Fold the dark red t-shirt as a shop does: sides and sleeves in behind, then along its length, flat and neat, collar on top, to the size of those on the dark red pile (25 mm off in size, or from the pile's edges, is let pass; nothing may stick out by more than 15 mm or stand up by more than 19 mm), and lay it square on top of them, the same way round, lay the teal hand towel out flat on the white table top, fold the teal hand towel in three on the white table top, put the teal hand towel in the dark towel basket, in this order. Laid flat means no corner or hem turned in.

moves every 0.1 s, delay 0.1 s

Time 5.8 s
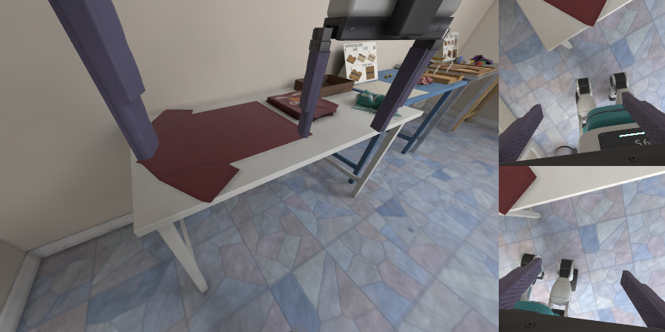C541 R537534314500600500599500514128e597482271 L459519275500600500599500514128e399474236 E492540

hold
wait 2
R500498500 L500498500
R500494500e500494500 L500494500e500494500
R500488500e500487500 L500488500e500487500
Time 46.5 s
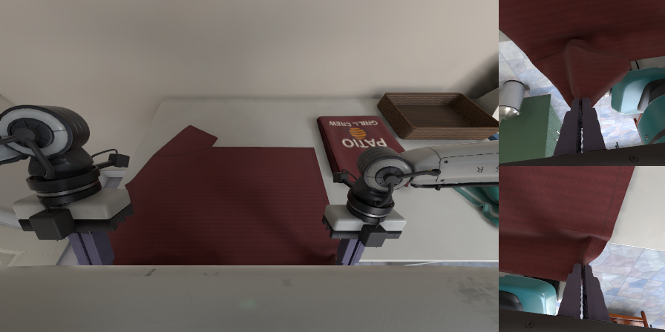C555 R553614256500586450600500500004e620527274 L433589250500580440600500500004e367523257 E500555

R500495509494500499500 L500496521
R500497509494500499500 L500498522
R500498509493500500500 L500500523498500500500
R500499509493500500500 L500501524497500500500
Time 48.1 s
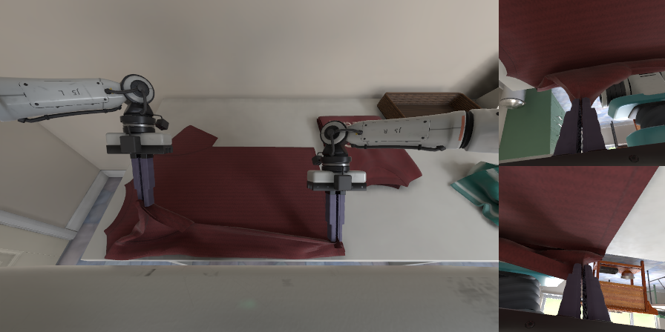C555 R552613273500558419600500500004e604536289 L433599290500568427600500500004e387527285 E500555

R500505506497500500500e491503506 L500518513497500500500
R500506505497500500500 L500519511497500501500
R500506504496500500500 L500519510497500501500
R500506503496500500500 L500518509497500500500e517510510
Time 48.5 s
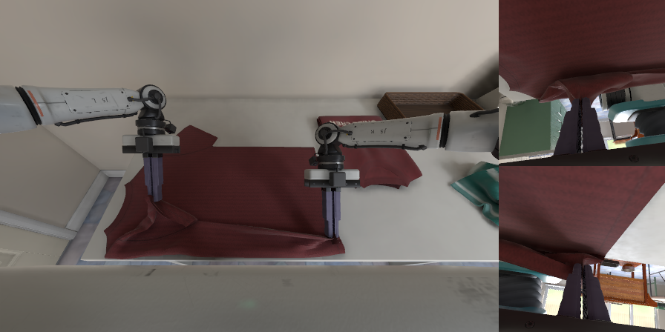C555 R552616275500553415600500500004e600539292 L433606296500564423600500501004e394533291 E500555

R500504502 L500511505e510507506
Le503503502
hold
L500500500
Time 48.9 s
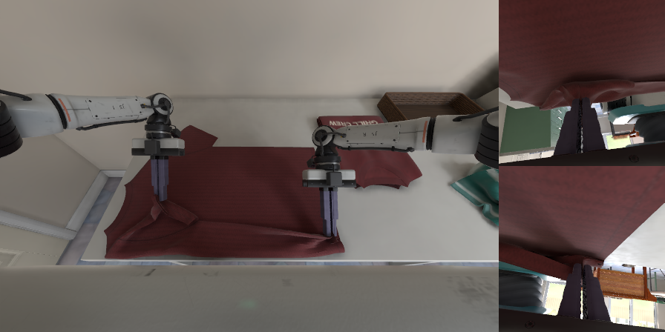C555 R552617276500550413600500500004e598541293 L433612298500562421600500501004e399537293 E500555

hold
hold
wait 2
R501501502499500500500 L500503504
R501503504 L501507509
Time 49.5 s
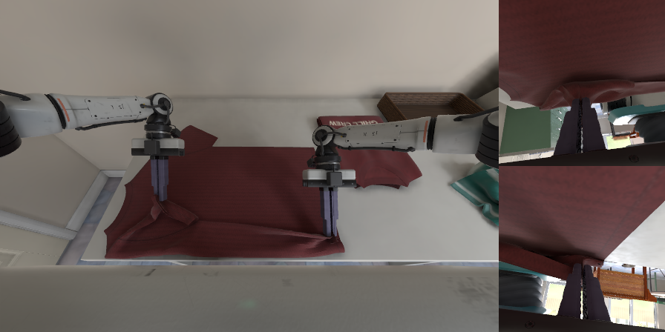C555 R552617277500550413600500500004e598541293 L433612299500562422600500501004e398537293 E500555

R501504504498500500500 L502509510499501500500
R501504504 L502510510
R501504503499499500500 L502510510
R501503503499500500510 L501508509501500500510
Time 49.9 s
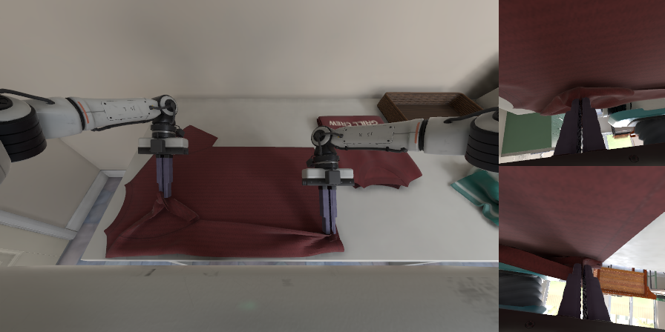C555 R553619278500548412600500500004e596543294 L433616303500561421600500500004e404540296 E500555

R501502502499500500506 L500505506501500500506
hold
hold
R500500500500500500497
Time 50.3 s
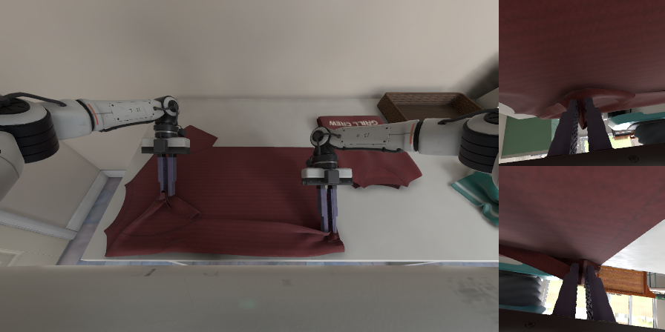C555 R553620279500547412600500500010e595544294 L434618305500562421600500500009e407542297 E500555

hold
hold
hold
L500500501
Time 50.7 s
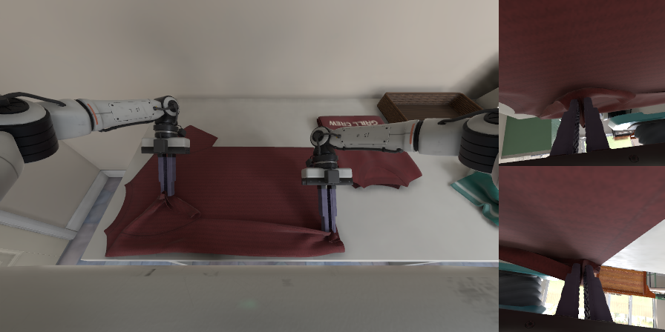C555 R553620279500547412600501500007e595544294 L434618305500562421600500500009e407542297 E500555

R500500503 L500500503
R501501506501500499505 L501501506501500500500
R501501507 L500501507502500500500
R501500507501500500500 L500501507502500500500
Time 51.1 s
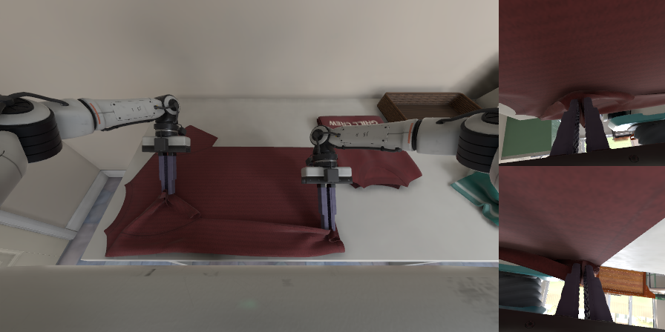C555 R553620281500548412600500500009e594544294 L434618307500563422600500500009e408543297 E500555

R500500506501500500497 L500501508502500500500
R500501507501500500500 L500501507502500500500
R501501507 L500501507502500500500
R501500506501500500500 L500501508502500500500
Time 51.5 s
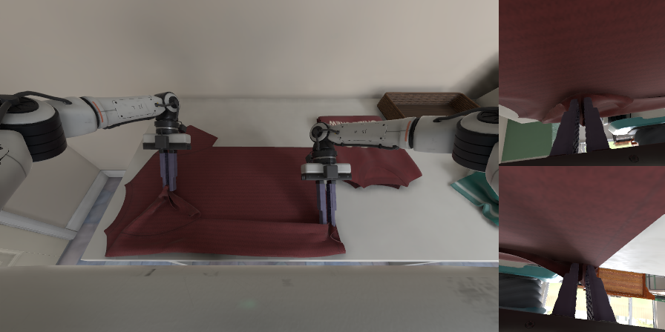C555 R553620284500549413600500500012e593544295 L434618310500565424600500500009e409543298 E500555

R501500506 L500501507502500500500
R500501506501500500500 L500501506
R500501504 L500501504501500500500
hold
